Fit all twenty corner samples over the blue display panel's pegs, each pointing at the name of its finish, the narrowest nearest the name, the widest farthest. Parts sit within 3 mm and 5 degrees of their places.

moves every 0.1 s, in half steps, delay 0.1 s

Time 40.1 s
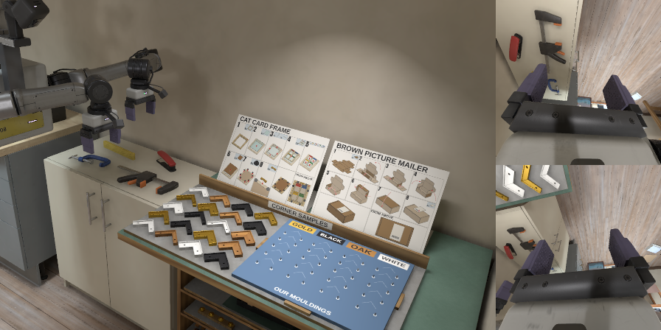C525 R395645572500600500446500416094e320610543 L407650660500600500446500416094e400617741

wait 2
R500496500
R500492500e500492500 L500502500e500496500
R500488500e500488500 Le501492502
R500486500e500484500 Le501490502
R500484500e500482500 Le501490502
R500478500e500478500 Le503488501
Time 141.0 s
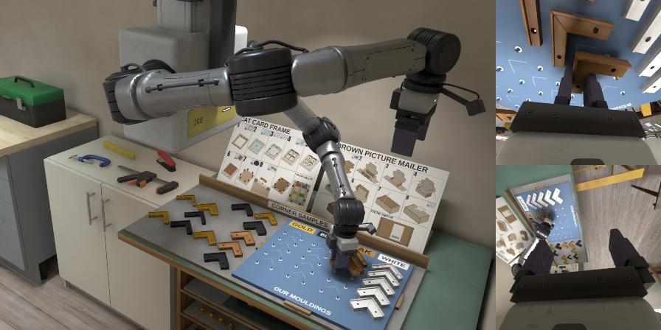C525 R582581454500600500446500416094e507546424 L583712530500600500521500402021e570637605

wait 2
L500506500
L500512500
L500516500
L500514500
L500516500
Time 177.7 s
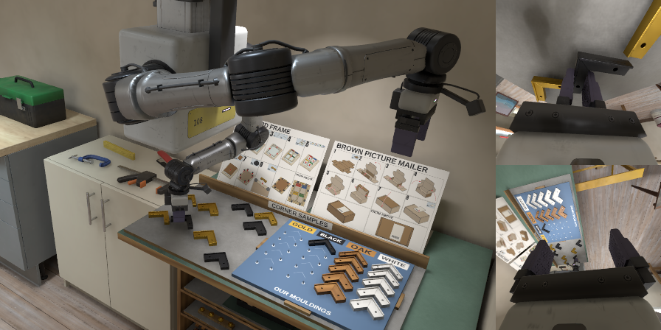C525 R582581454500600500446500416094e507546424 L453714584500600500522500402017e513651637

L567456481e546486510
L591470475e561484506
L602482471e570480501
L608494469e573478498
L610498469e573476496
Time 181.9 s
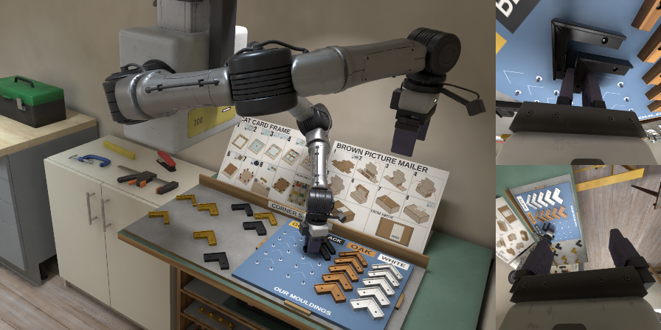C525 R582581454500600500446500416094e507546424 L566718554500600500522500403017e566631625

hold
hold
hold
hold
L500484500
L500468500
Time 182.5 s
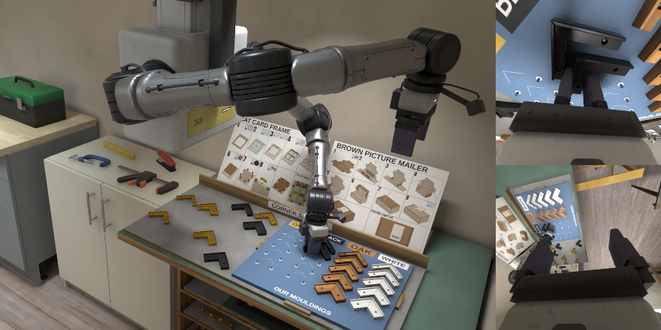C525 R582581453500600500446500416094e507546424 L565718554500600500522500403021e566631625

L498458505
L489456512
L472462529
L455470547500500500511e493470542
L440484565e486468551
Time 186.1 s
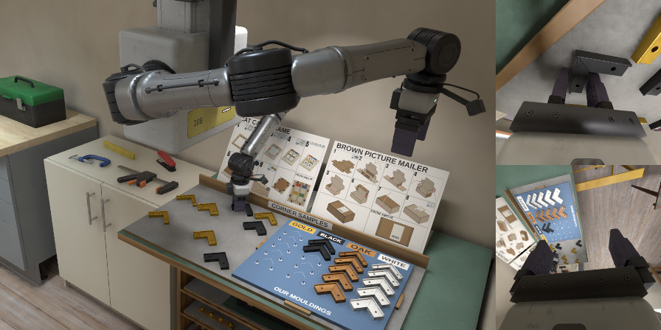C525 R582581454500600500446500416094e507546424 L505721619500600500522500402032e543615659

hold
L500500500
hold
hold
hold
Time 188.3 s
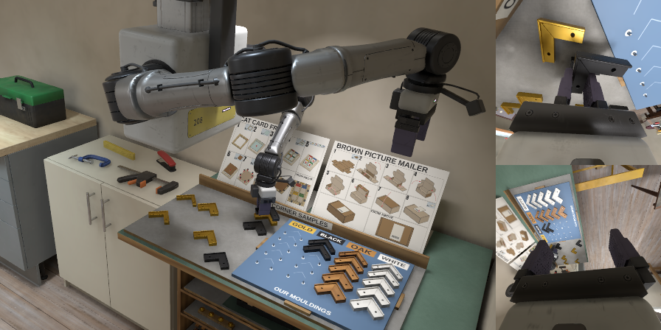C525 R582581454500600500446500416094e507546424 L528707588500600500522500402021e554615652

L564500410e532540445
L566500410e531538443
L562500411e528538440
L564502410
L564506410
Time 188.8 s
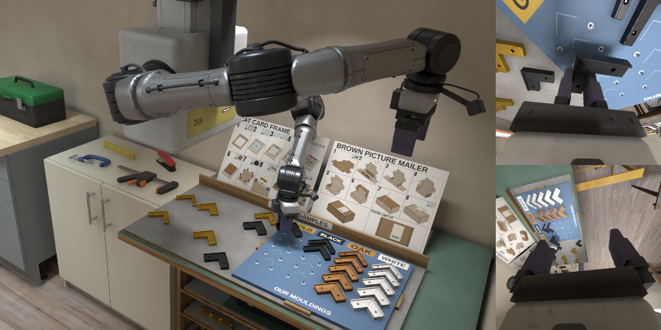C525 R582581454500600500446500416094e507546424 L544707565500600500522500402021e561625638

L560512416
L553516427
L542518443
L529518460
L516516480
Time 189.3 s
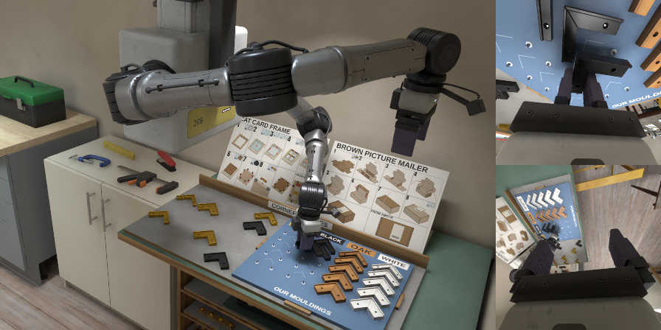C525 R582581453500600500446500416094e507546424 L558710546500600500522500402021e566633623

L506512492
Le504498494
hold
hold
hold
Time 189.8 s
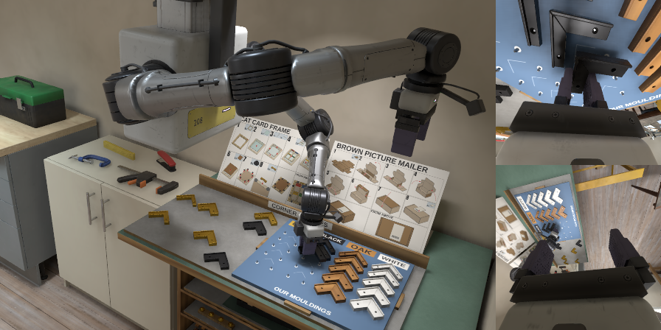C525 R582581454500600500446500416094e507546424 L560712544500600500522500402021e567635619

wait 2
L500506500
L500512500
L500516500
L500516500
L500516500
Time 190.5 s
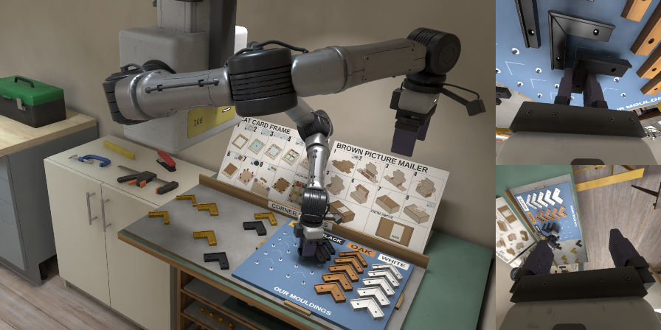C525 R582581453500600500446500416094e507546424 L560714544500600500522500402021e566635619

L498516501
L500516500
L500514500
hold
hold
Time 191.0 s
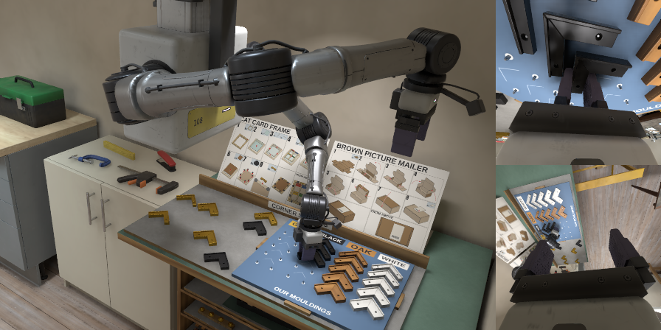C525 R582581454500600500446500416094e507546424 L560718544500600500522500402021e565637618

hold
L500502500500500500510
L500502500500500500504
hold
hold
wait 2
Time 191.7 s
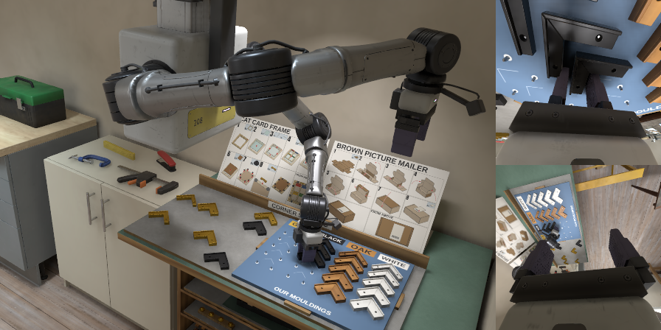C525 R582581453500600500446500416094e507546424 L560719544500600500522500402027e565637618

hold
hold
L500484500
L498470501
L496460499
L485458499
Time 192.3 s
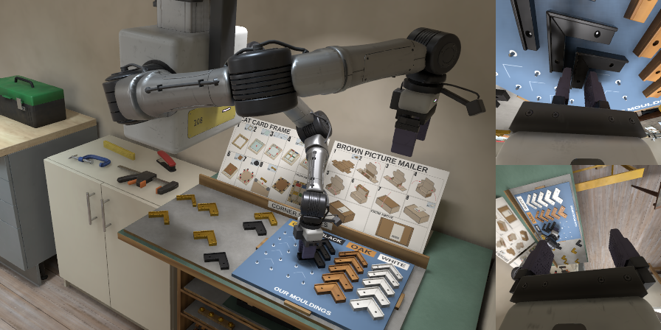C525 R582581454500600500446500416094e507546424 L559715544500600500522500402025e566636619

L461462497
L437470496500500500511
L414484496e483520493
L403494495e476530487
L396500493e469538483
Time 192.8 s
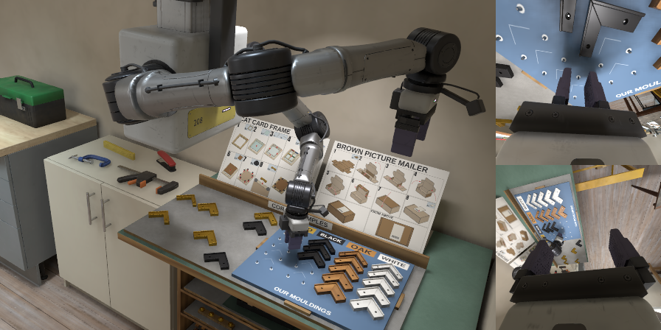C525 R582581454500600500446500416094e507546424 L545707543500600500522500402030e564637620

L394502494e462542481
L396500493e459542478
L399500495
L399500495
L399502495
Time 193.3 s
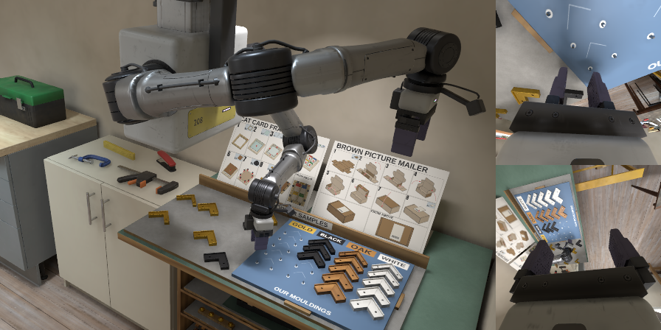C525 R582581454500600500446500416094e507546424 L518707542500600500522500402036e555647615

L396504493e443544471
L398506493e443540471
L403514495e440536474
L415520498e442532478
L434522498e454524482
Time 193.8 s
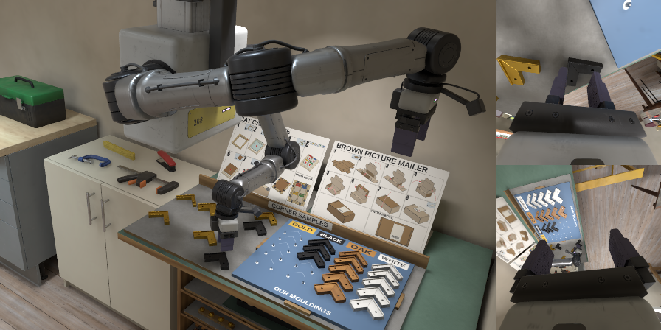C525 R582581453500600500446500416094e507546424 L493709540500600500522500402036e540658608

L454520497
L476516498
L492512501
L500508500
hold
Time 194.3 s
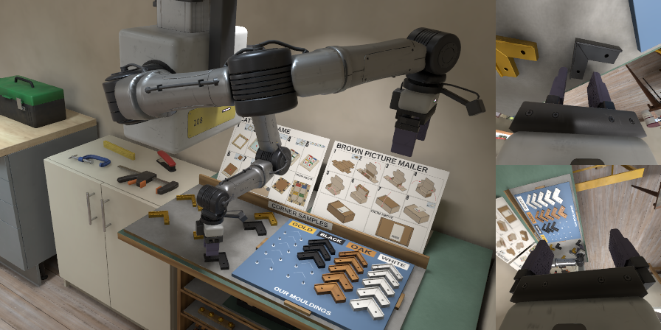C525 R582581454500600500446500416094e507546424 L484714539500600500522500402036e532662605

hold
hold
hold
L500510500
L500520500
L500528500
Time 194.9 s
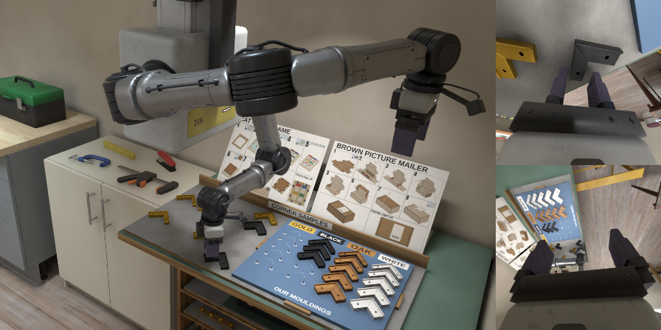C525 R582581454500600500446500416094e507546424 L484715539500600500522500402036e532662605

L500530500
L500526500
L500518500
hold
L500502500
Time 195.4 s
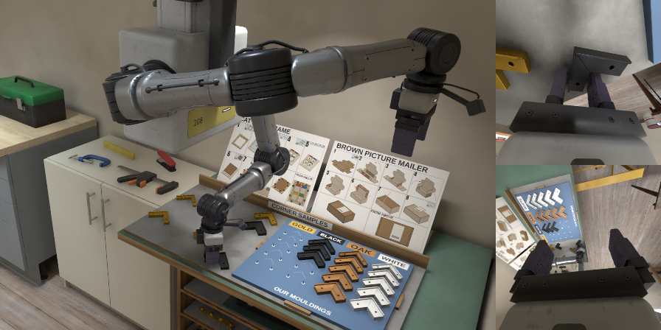C525 R582581453500600500446500416094e507546424 L484721539500600500522500402036e531662605

hold
L500500500500500500464
hold
hold
hold
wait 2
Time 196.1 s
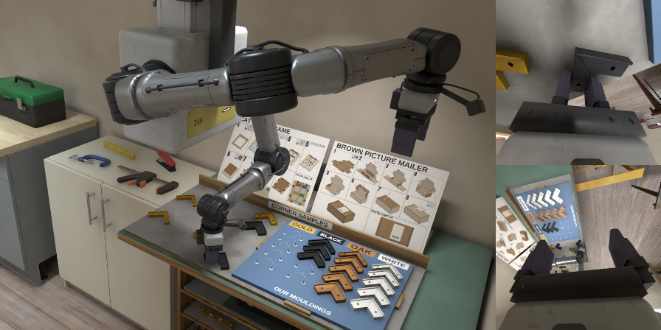C525 R582581454500600500446500416094e507546424 L484721539500600500522500402026e531662605

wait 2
L500484500e508498497
L500470500e509496497
L506458500
L516456499
L541456496
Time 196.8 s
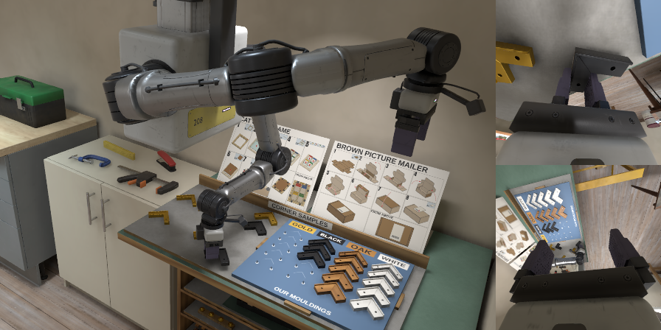C525 R582581454500600500446500416094e507546424 L485716539500600500522500402025e532662605

L567462492
L590472490e561474506
L602484490e568468508
L608494488e565464511
L606498489e559462511
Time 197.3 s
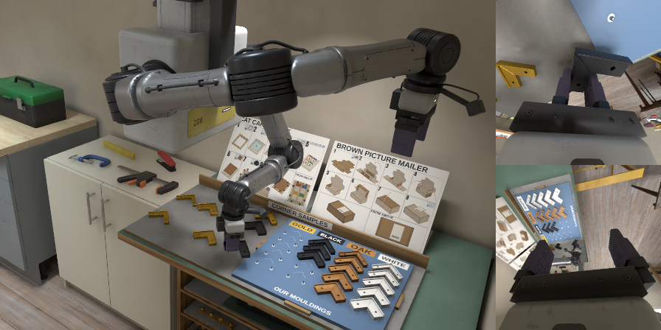C525 R582581453500600500446500416094e507546424 L502708538500600500522500402025e544656608

L606500489e554462509
L608500488e551464508
L608502488e547464507
L606506489e542466505
L600510489e534470501
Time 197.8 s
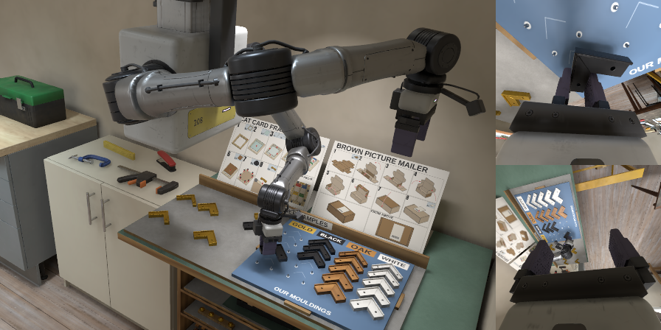C525 R582581453500600500446500416094e507546424 L530708535500600500522500402025e558647610

L590514490e529476498
L567516492
L547516496
L525514498
L511508501
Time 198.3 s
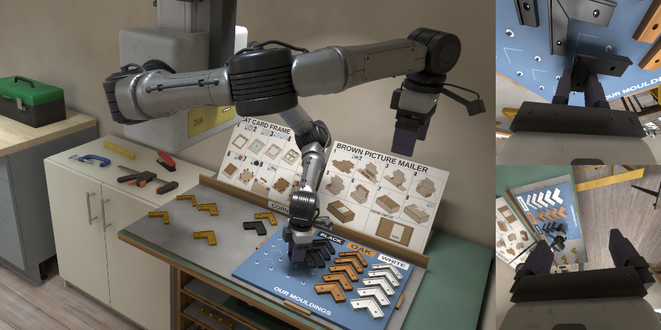C525 R582581453500600500446500416094e507546424 L550711533500600500522500402025e565641610

L502504499
hold
hold
hold
L500506500
L500512500502500499500
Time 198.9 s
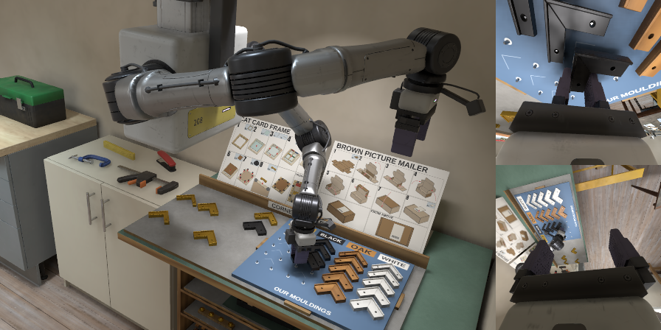C525 R582581454500600500446500416094e507546424 L552712533500600500522500402025e565641610

L498516501
L498516501
L500516500
L500516500
L499514498
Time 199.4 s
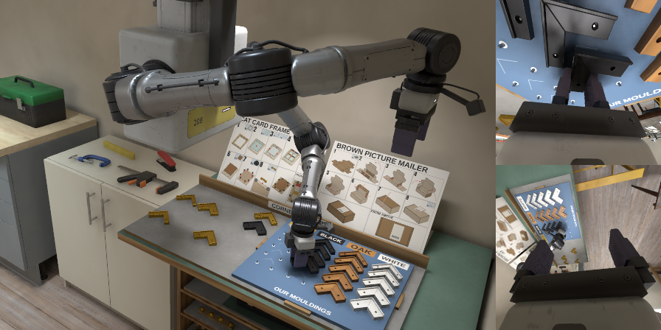C525 R582581454500600500446500416094e507546424 L552716533500600501522501402025e563643609

L500512500
L500508500
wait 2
L500502500500500500510
L500502500500500500504
hold
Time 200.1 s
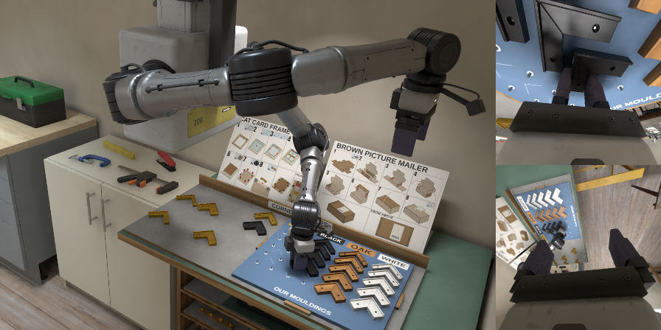C525 R582581454500600500446500416094e507546424 L552718533500600500522500402025e563644608

hold
hold
hold
hold
L500484500
L500470500
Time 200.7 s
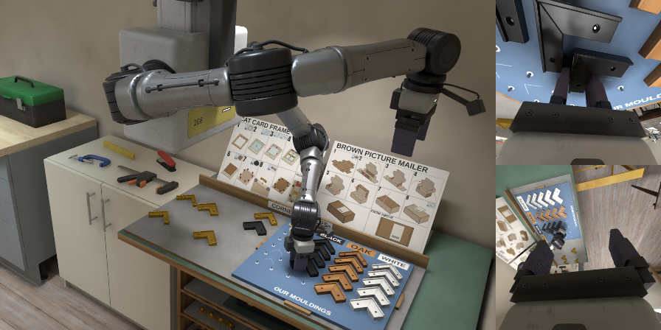C525 R582581453500600500446500416094e507546424 L552719533500600500522500402029e563644608

L498460505
L492460513
L478464533e507482532
L464472555500500500511e500478549
L451484574
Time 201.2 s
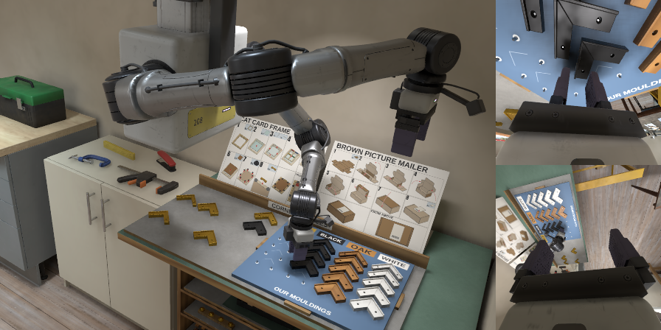C525 R582581453500600500446500416094e507546424 L550710536500600500522500402029e564640613

L444496583
L441500586
L441500588
L441500588e478470565
L441502588e478468560
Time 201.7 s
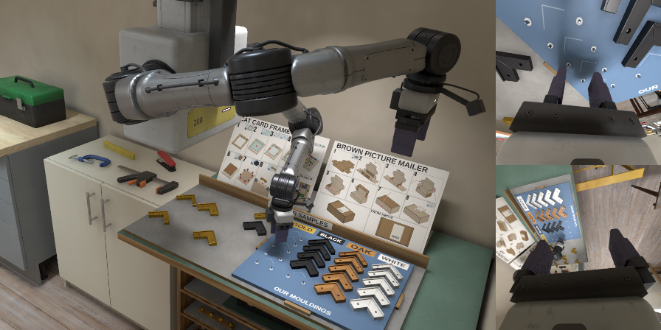C525 R582581453500600500446500416094e507546424 L536707556500600500522500402040e559635630

L443504585e475468557
L443508585e473470556
L445514580e476474546
L451518572
L463520557
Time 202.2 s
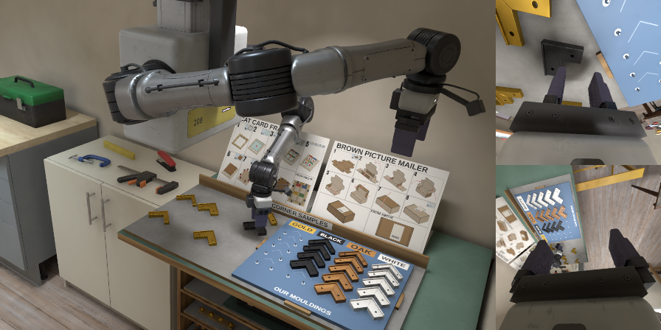C525 R582581454500600500446500416094e507546424 L521709578500600500522500402040e552627644

L474520541
L486518522
L494512506
L500506500
L500502500
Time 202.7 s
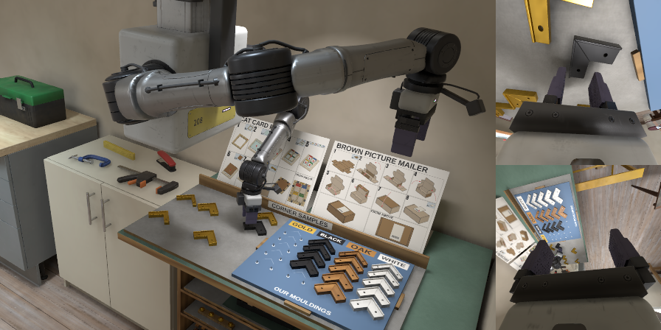C525 R582581454500600500446500416094e507546424 L514714587500600500522500402040e549626648

hold
L500500500
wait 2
L500510500
L501520502
L500528500
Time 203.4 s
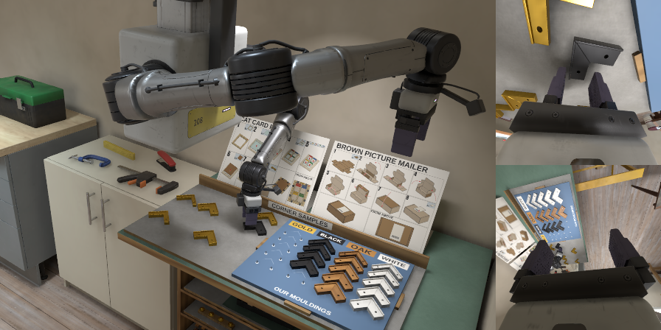C525 R582581454500600500446500416094e507546424 L514715587500600500522500402040e549626648

L500530500
L500526500
L498518501
hold
L500502500
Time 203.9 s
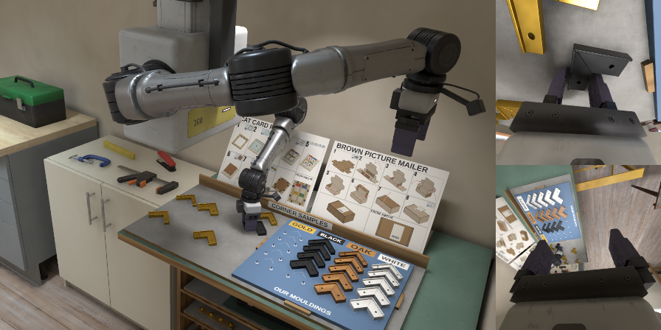C525 R582581454500600500446500416094e507546424 L514721588500600500522500402040e547629647

hold
L500500500500500500460
hold
hold
hold
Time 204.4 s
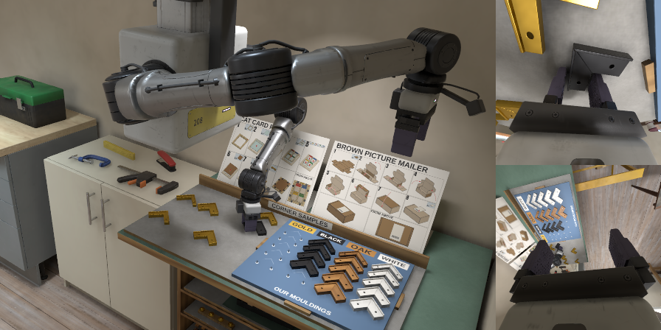C525 R582581453500600500446500416094e507546424 L514721587500600500522500402035e547629647

hold
hold
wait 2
L500484500
L502470499
L505458496
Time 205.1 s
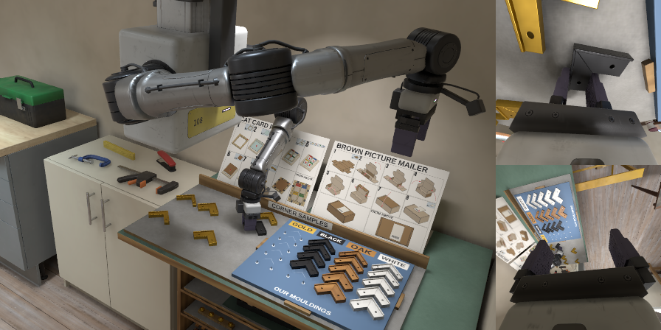C525 R582581453500600500446500416094e507546424 L514720587500600500522500402029e547629647

L507454485
L517454458e521498487
L528460433
L538474409
L541486399
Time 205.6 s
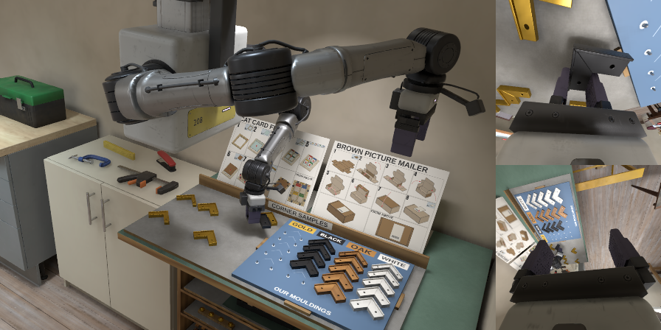C525 R582581454500600500446500416094e507546424 L518709580500600500522500402029e551627645

L543494392
L545498391e525546419
L545500391e528542414
L545500391e525538413
L544502394e519534413
